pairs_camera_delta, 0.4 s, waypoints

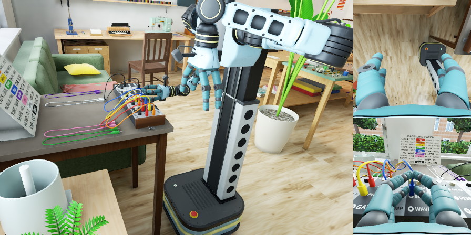R -167 -122 1171, -90 12 -42, -43 -49 76, 0, tips 19 -4 131, 19 6 132, -19 9 131, -19 -11 130. L 63 -61 642, -8 89 46, -43 -44 78, 112, tips 19 66 131, 19 -66 131, -19 -66 131, -19 66 131. Base. Camera 525, 8 -89 -46

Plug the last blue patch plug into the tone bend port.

R: position x=-1 y=+8 z=+3 rotation rx=+0.0 ry=+0.0 rz=-0.1 thumb thumb_x=+0 thumb_y=+36 thumb_z=-31 index index_x=+0 index_y=-48 index_z=-54 middle middle_x=+0 middle_y=-48 middle_z=-49 ring ring_x=+0 ring_y=+46 ring_z=-46 | L: position x=+0 y=+0 z=+0 rotation rx=+0.0 ry=+0.0 rz=+0.0 | base forward=+0 left=+0 turn_left=+0.0
